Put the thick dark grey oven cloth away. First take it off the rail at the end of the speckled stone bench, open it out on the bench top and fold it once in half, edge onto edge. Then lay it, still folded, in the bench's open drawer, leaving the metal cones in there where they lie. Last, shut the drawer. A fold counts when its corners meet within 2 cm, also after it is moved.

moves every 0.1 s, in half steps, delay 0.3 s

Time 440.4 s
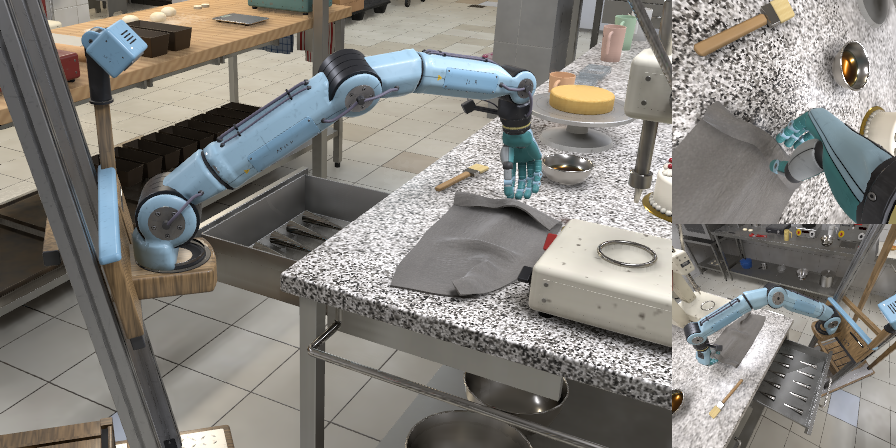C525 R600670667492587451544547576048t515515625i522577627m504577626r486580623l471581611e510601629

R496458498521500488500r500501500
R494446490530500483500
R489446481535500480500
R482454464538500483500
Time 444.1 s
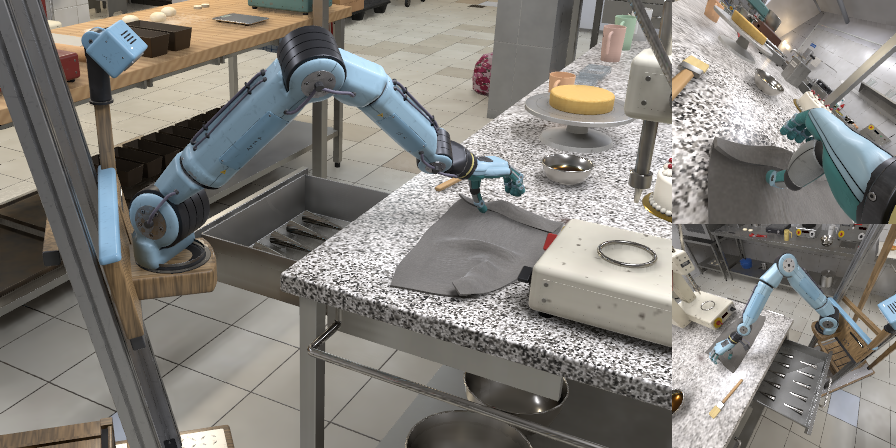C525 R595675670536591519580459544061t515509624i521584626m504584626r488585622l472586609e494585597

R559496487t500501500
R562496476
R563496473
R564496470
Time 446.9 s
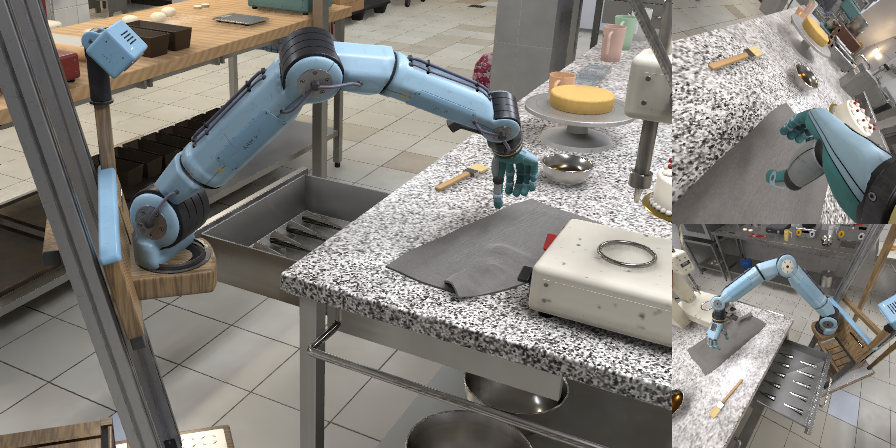C525 R591664646502600502550498586060t515509624i521584626m504584626r488585622l472586609e492584594

hold
R522508485500510500500
R544522472500522500500
R565534460500532500500
R568538458500536500500
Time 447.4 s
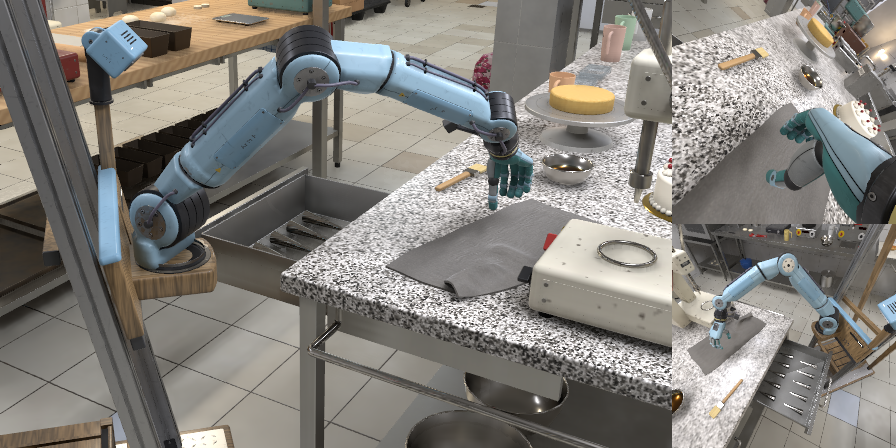C525 R590665646501600501550498587060t515509624i521584626m504584626r488585622l472586609e492584594

R560536463500530500500
R541536474500522500500
R522538485
R508538493499506498500
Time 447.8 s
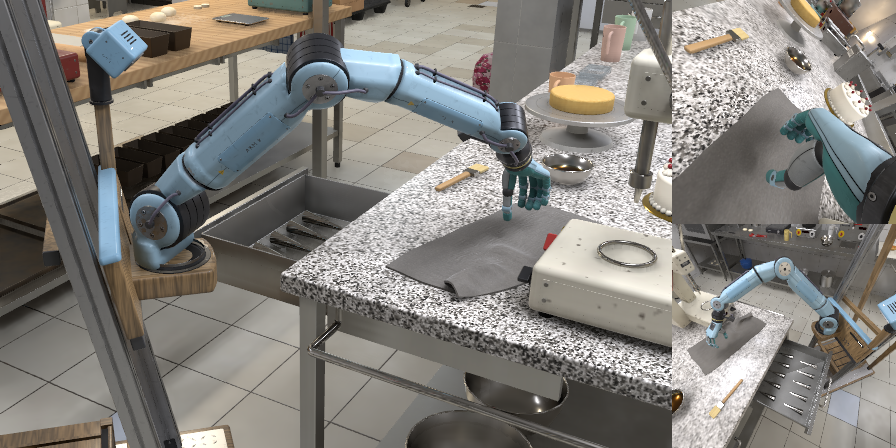C525 R601671639501600501565498576060t515509624i521584626m504584626r488585622l472586609e498589595

R501534497
R498524501
R498514501
R495504499
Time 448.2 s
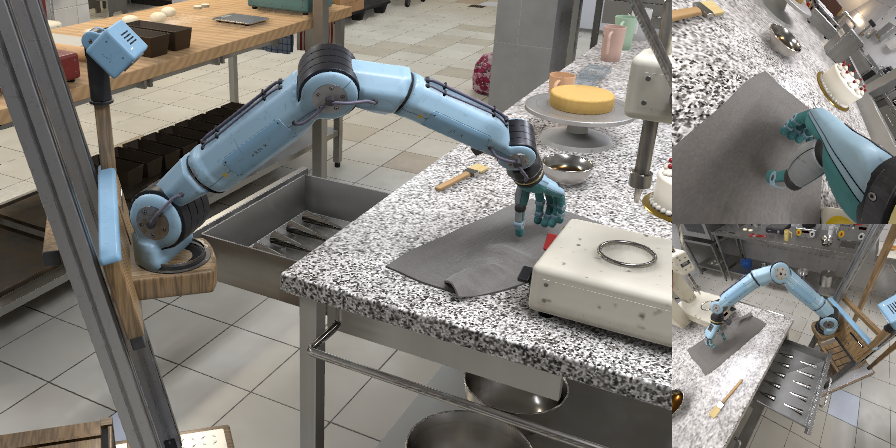C525 R605678636501600501570498571060t515509624i521584626m504584626r488585622l472586609e501592595

R475504484500494500500
R450502469500490500500
R428502454500486500500
R416502447500484500500t501497500
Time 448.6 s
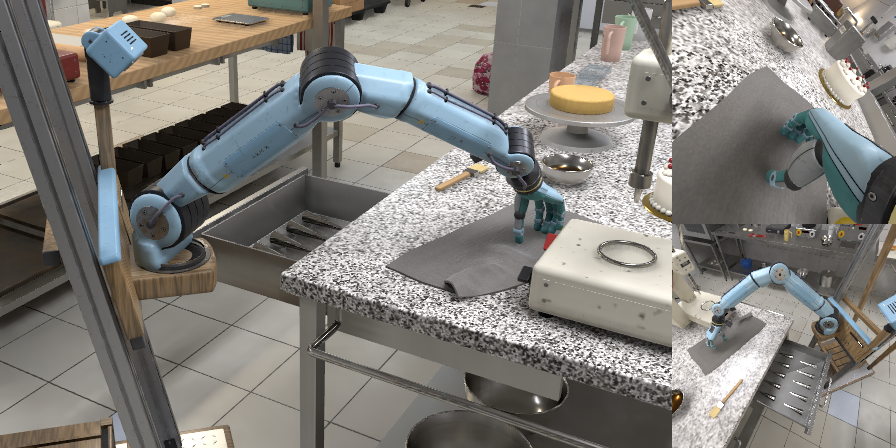C525 R605680636501600501570498571060t515510624i521584626m504584625r488585622l472586609e501592594

R410504443502482499500
R409504442502480499500
R410504439501482502500t501496501i500499500
R411502433501484502500t502496501
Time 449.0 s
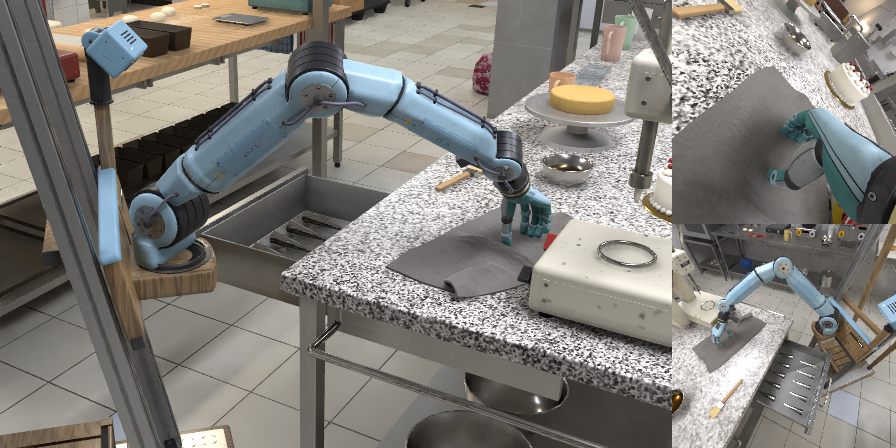C525 R594680629502600501564499576059t514511624i521585626m504585625r488585622l472586609e492587585

R414504427501486502500t502495501
R419504422501488502500t502495500m500499500
R424504415500490500500
R425504409
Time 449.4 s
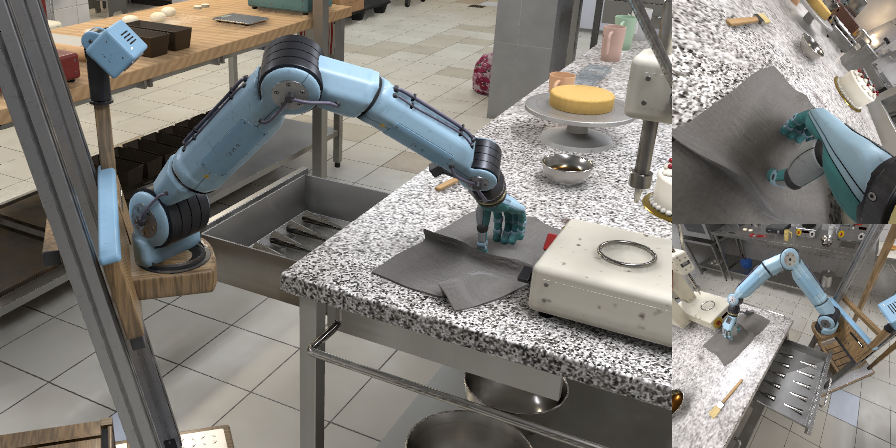C525 R579680618501600501556498583059t515511625i521585626m504585625r488585622l472586609e482583575

R427504406502494499500
R427504406503494501500
R427504406501494502500
R427504406501494502500t500497500e443492466
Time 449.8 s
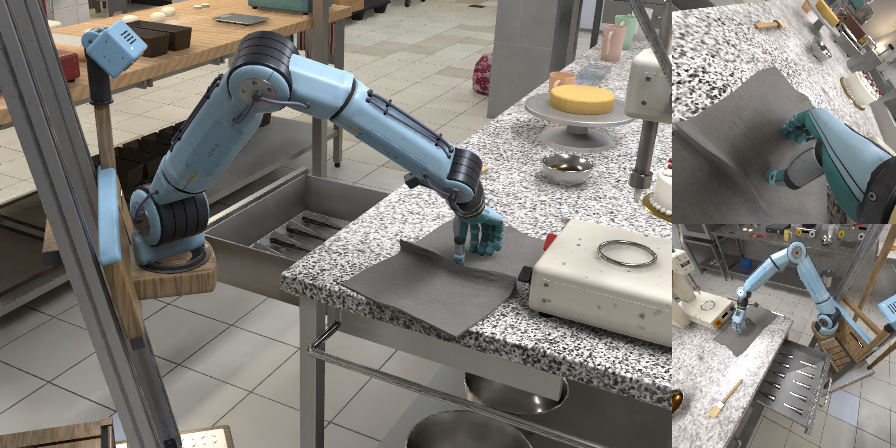C525 R566680603502600501552499585060t516509625i521584626m504584625r488585622l472586609e471581567

R429504405
R430504406502494499500t500497499
R438504420
R451504438i500499499m501500499
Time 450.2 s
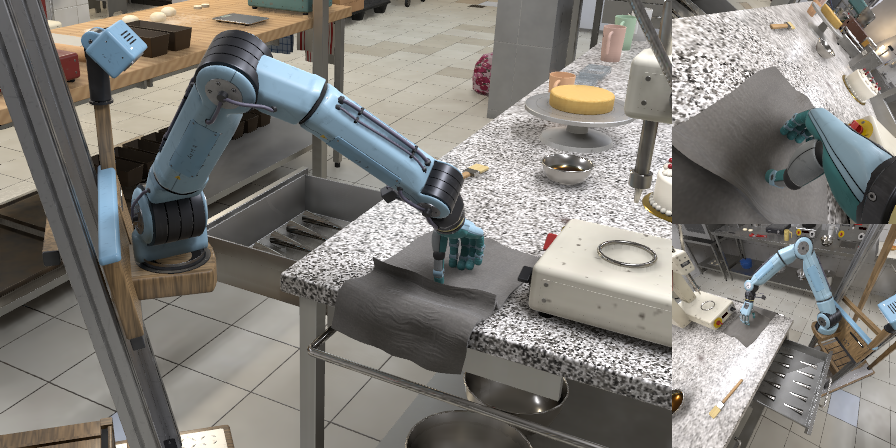C525 R555680588501600501549499587060t516509625i521584626m504584625r488585622l472586609e461579561

R470502464501498502500t500497500
R486502487
R507502521
R526502550t500498501i500501501m500500501
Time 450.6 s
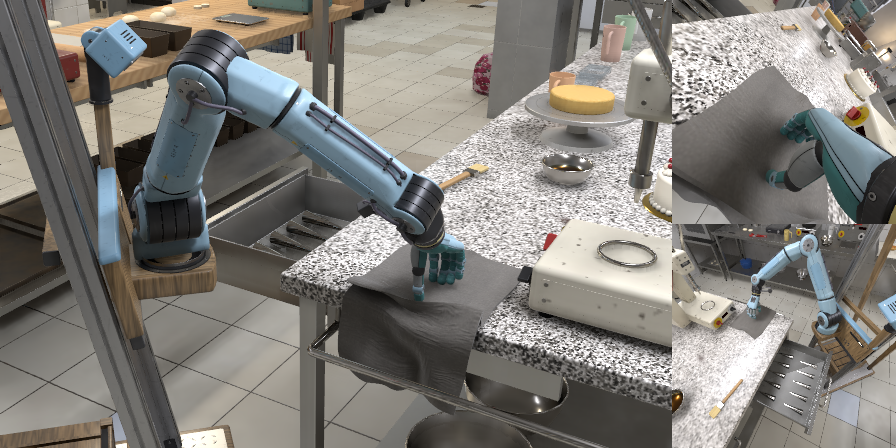C525 R545680575502600501547498588060t515509624i521584625m504584625r488585622l472586609e454579557

R542502577
R550502591t500502501m499502501
R553502601t500503501i500499500m499501501r500499500l500499500
R554502603t500509500i500496500m499499500r500495500l500496500
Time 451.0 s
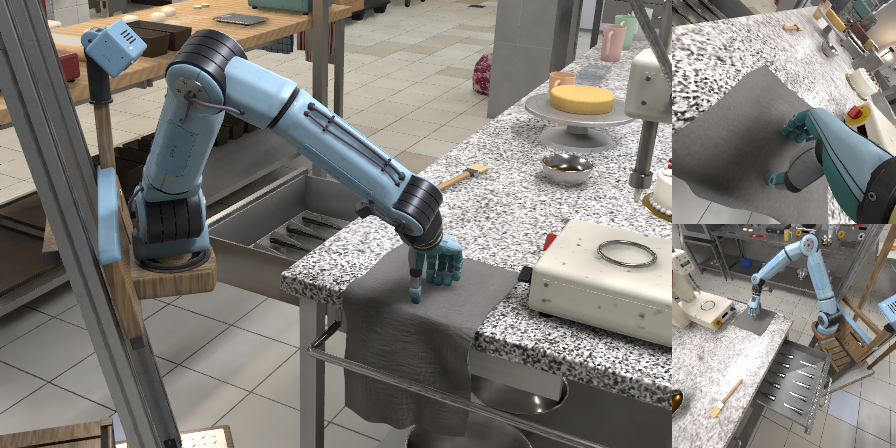C525 R547680578500600501547499588065t515503624i521583625m505582624r488585622l472586609e457579559

R554502603t501516500i500493500m500497500r500493500l500493500
R554502603t501522499i500492499m500497500r500494500
R554502603t501516499i500494499m500496500r500494500l500495500
R554502603t501510499i500495499m500496500r500493500l500494500
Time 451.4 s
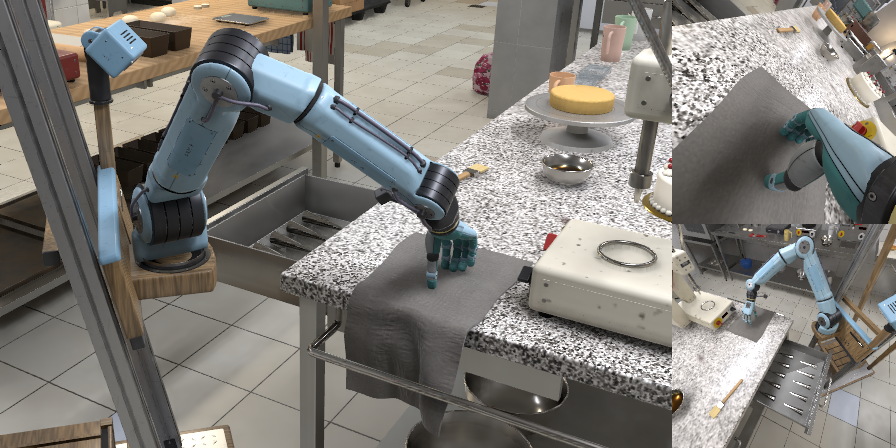C525 R557680594500600501547499588061t515505624i521580625m504580625r488582622l472583609e467580564

R554502603t500505499i500496500m500496500r500492500l500493500
R554502603t500502500m500497501r500494500l500493500
R553502601t500501500m500498501r500495500l500495500
R551502597t500501500
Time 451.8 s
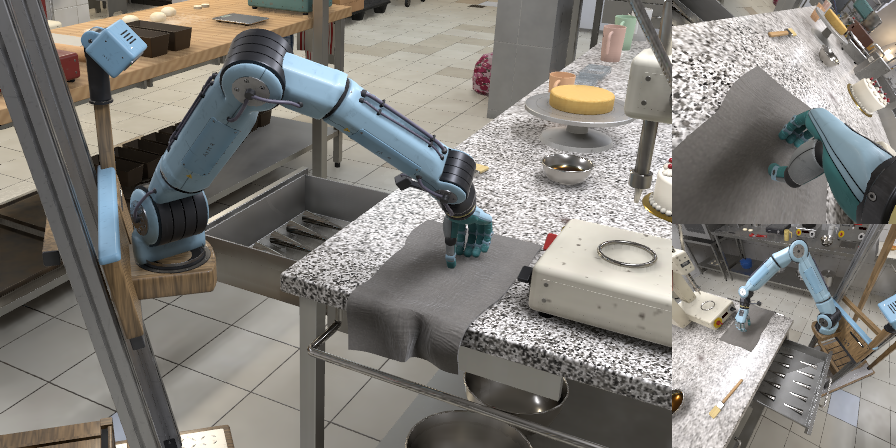C525 R566680611500600501547499588040t516519624i521573624m504574624r488573622l472575609e477581571

R544502585m500499500r500497500l500498500
R534502568l500498500
R519502542t500502500
R507498521t500502500
